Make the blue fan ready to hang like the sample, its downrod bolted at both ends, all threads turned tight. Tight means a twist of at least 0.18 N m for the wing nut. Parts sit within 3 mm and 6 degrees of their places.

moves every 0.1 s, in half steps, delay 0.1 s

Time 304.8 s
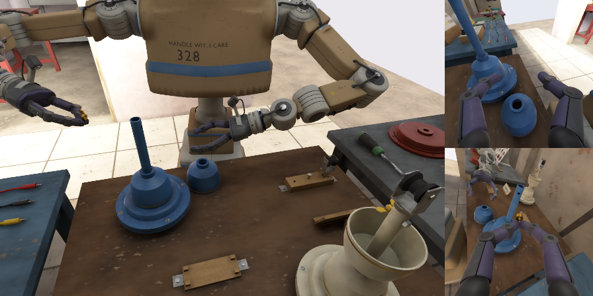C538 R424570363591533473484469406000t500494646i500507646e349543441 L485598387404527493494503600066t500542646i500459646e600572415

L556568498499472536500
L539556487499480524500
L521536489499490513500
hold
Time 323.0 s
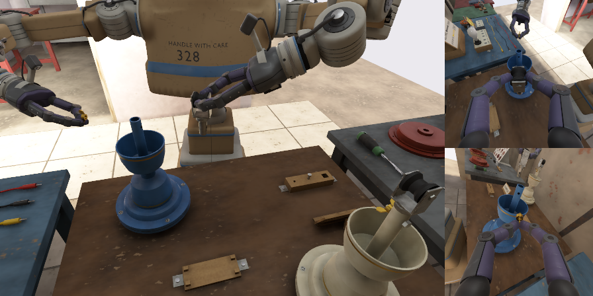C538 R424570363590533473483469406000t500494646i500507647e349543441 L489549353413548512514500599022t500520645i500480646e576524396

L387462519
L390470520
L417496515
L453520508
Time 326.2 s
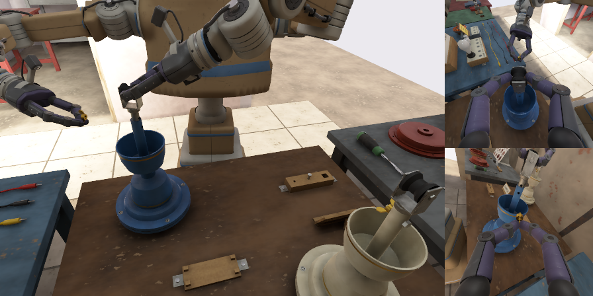C538 R424570363591533473483469406000t500494646i500507647e349543441 L458550358414548514515499599022t500520645i500480646e553524394

L502520503
L502516503
L502510503
L501506502
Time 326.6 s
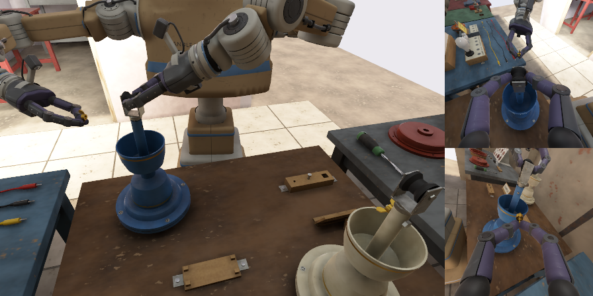C538 R424570363591533473483469406000t500494646i500507647e349543441 L458554358414548514516499599022t500520645i500480646e554527393

hold
hold
hold
hold
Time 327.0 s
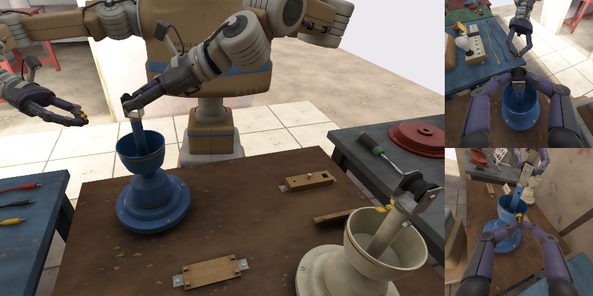C538 R424570363591533473483469406000t500494646i500507647e349543441 L458554358414548514516499599022t500520645i500480646e554527393

Lt500488496i500517494
L507500503t500501500i500501500
L519492500t500502500i500498500
L532484499t500504500i500496500
L548480498494502502500t500506500i500493500
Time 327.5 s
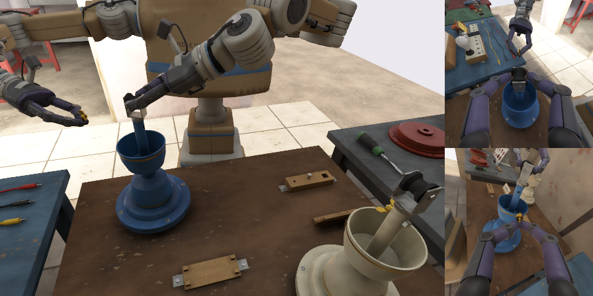C538 R424570363591533473483469406000t500494646i500507647e349543441 L460553357414548514515499599027t500522645i500478646e555527393

L561486499486508500500t500507500
L584510509466518498500
L603538520447526495500t500502500e607508513
L611560527435536494500i500499500e615506522
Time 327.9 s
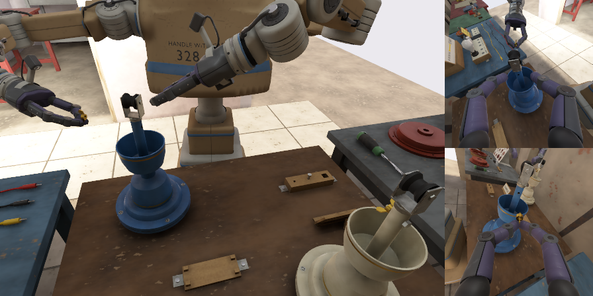C538 R424570363591533473483469406000t500494646i500507647e349543441 L476553358415552512524518595040t500529645i500472646e567526394

L609570531426542492500
L608576533420550489500
L606576533418554486500
L600572531419558485500
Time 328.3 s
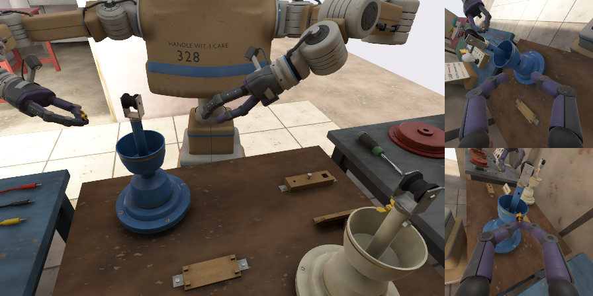C538 R424570363591533473484469406000t500494646i500507647e349544441 L497566363421560507549557566041t500529646i500472646e591528400

L600572531421562484500
L602574530422566481500
L599570530426566480500
L602574530427570478500
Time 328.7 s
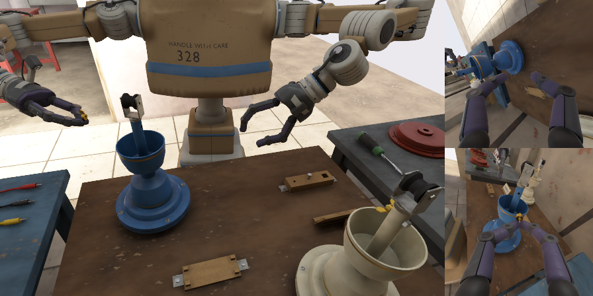C538 R424570363591533473484469406000t500494646i500507647e349544441 L521584370431573499572568490041t500529646i500472646e606528410

L603576532428572477500e549500552
L603574532435570475500e545504552
L605576531439568475500e541508554
L604576529447564476500
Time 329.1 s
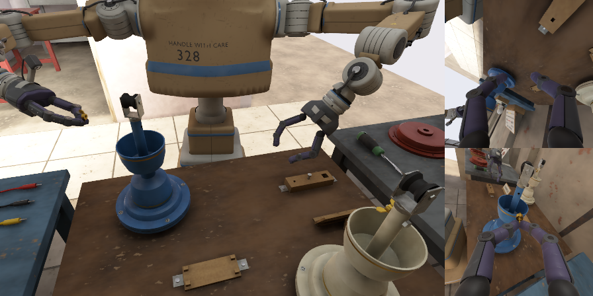C538 R424569363591533473484469406000t500494646i500507647e349543441 L544600376442581493559535427041t500529646i500472646e618529422

L599572530456560478500
L583558526468546483500
L556542517480528487500
L531524509489514493500
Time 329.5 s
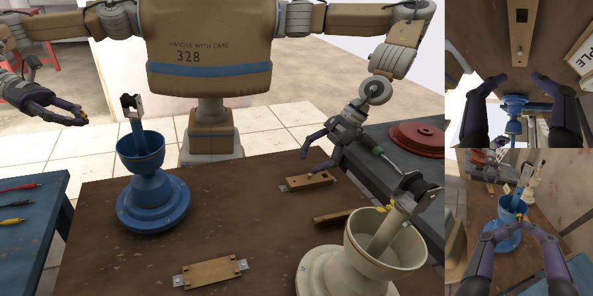C538 R424570363591533473484469406000t500494646i500507647e349544440 L562613381449585489531506405041t500529646i500472646e625533433

hold
L501502502
hold
hold
hold
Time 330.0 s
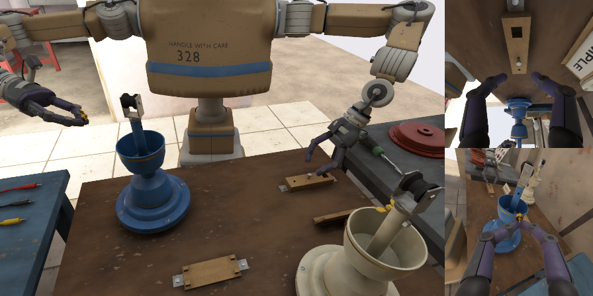C538 R424570363591533473484469406000t500494646i500507647e349544440 L566615382451586488525500403041t500529646i500472646e626534435

L498502501
hold
L498502501
hold
Ri500484492
hold
L499508503t500496500i500504500
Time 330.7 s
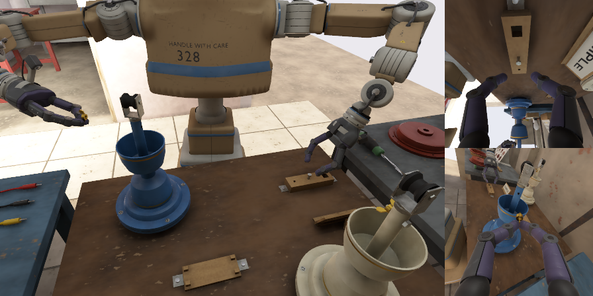C538 R424570363591533473484469406000t500494646i500507646e349544440 L566616382451586488525500403041t500529646i500472646e626534435

L498522501499500498500
L500532500t500496500i500504500
L500532500t500496500i500504500
L499526503i500504500
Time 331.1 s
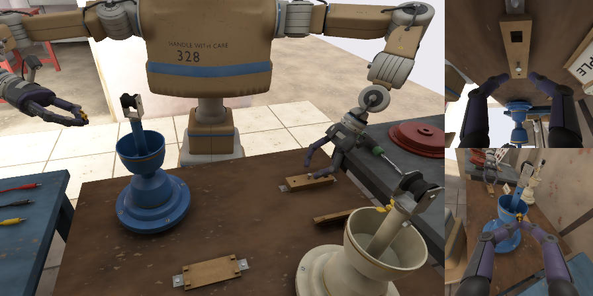C538 R424570363591533473483469406000t500494646i500507646e349544440 L565620382452587488525500403033t500525646i500475646e625536434

L499518503t500496500i500504500
L501512502t500496501i500504501
Li500504501
Lt500496500i500504500
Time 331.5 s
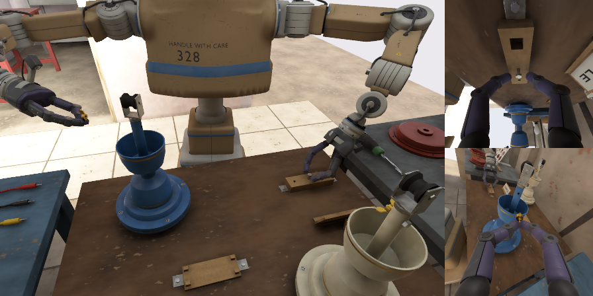C538 R424570363591533473484469406000t500494646i500507646e349544440 L565624382452587488525500403023t500520646i500480647e625538433

Lt500494500i500506500
Li500506500
L498502501t500495500i500505500
Lt500495500i500506500
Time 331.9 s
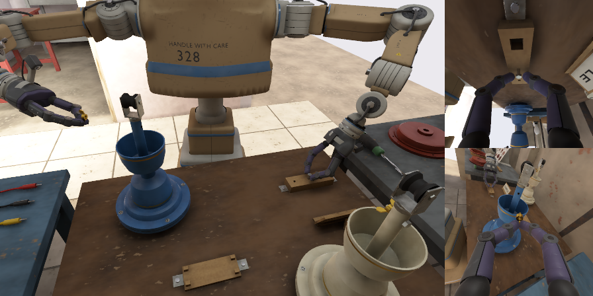C538 R424570363591533473483469406000t500494646i500507646e349544440 L565624382452587488525500403013t500515646i500485647e625538433

Lt500495500i500506500
Lt500499499i500502499
Lt500491496i500514493
Lt500483491i500526485
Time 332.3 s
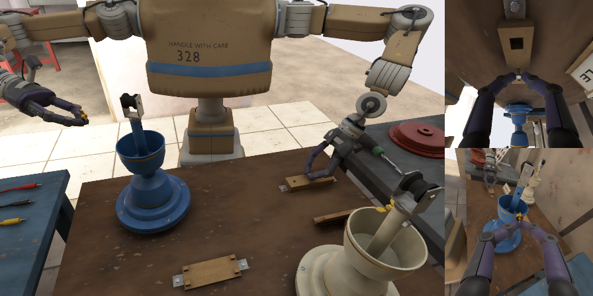C538 R424570363591533473484469406000t500494646i500507646e349544440 L565624382452587488525500403007t500512646i500488647e625538433

Lt500477487i500533479
Li500532481
L501490502
L501474502
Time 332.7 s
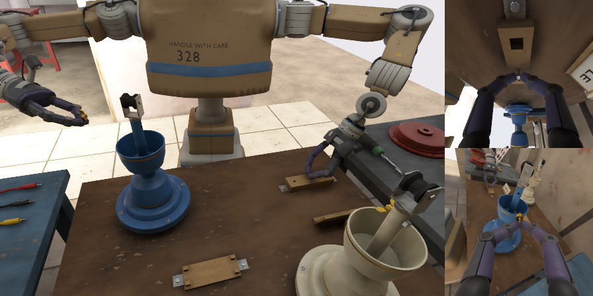C538 R424570363591533473484469406000t500494646i500507646e349544440 L565624382452587488525500403003t500510645i500490646e625538433

L489454498507492503500
L469436491518476510500e494468490
L439428482534458516500
L411430471547440522500
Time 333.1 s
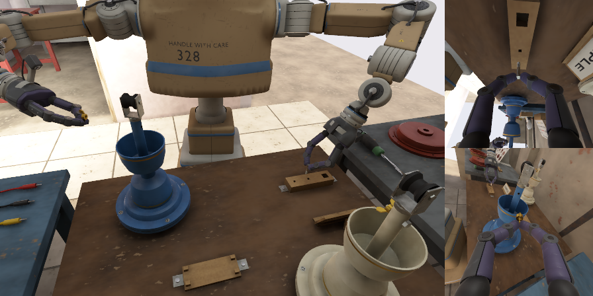C538 R424570363591533473484469406000t500494646i500507646e349543440 L562614381450586489532506406003t500510645i500490646e625534433

L396442466557430523500
L393446466564428526500
L394448467570426525500
L398452470573426522500
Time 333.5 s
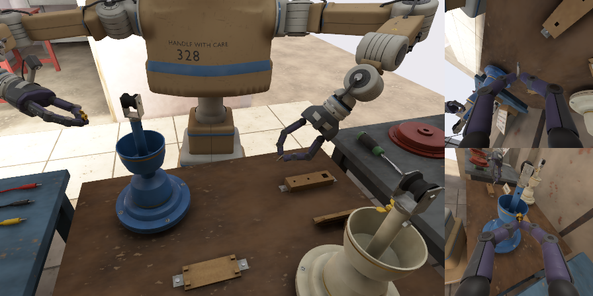C538 R424570363591533473484469406000t500494646i500507646e349543440 L541600374440580496566547442003t500510645i500490646e616531420

L401452470575428521500
L403452469578432522500e449508452
L405454470580436518500
L400452469583436516500
